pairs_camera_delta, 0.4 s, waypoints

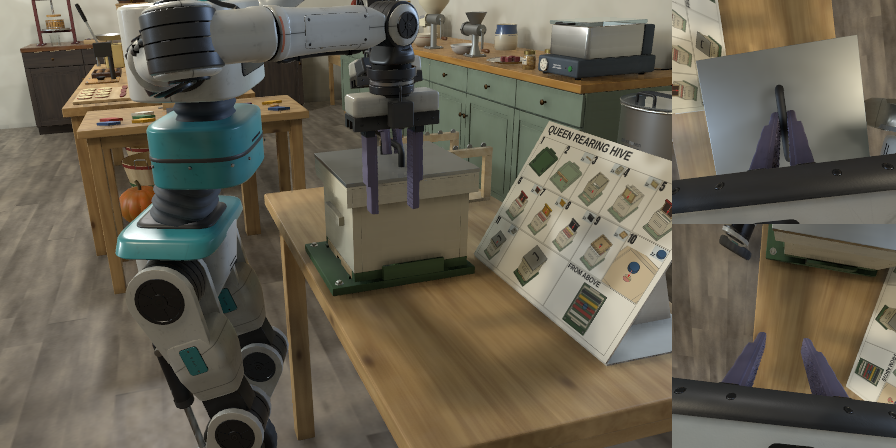R 87 -33 966, 4 93 35, 96 -13 24, 54. L 108 -145 1208, 11 99 11, -96 13 -24, 11. Base. Camera 529, -4 -94 -35

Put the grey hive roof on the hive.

R: position x=+0 y=+0 z=+0 rotation rx=+0.0 ry=+0.1 rz=-0.1 | L: position x=+0 y=+0 z=+0 rotation rx=+0.1 ry=+0.0 rz=+0.0 grip=+25 | base forward=+0 left=+0 turn_left=+0.0
